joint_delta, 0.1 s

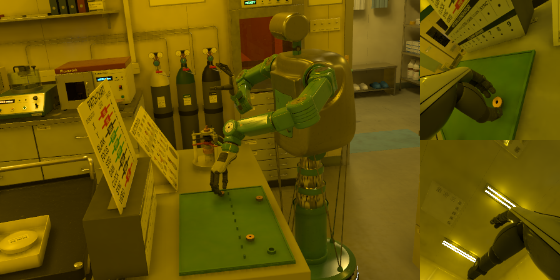R joints 41 70 -81 139 -105 -93 111, 377 -251 347, 93 0 36, -36 0 93, 96, tips 15 -12 123, 21 106 124, 4 106 125. L joints 85 54 -100 102 41 -79 105, 528 348 39, 0 0 -100, -71 -71 0, 33, tips 15 -23 124, 24 -71 126, 6 -71 125. Torso joints 328. Base. Camera 850 1747 702, -20 -93 -31, -97 23 -8

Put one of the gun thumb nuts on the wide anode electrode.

R501501501502501501499500t500500500i500500500m500500500 L502492475489494519516499t500500500i500500500m500500500 T499
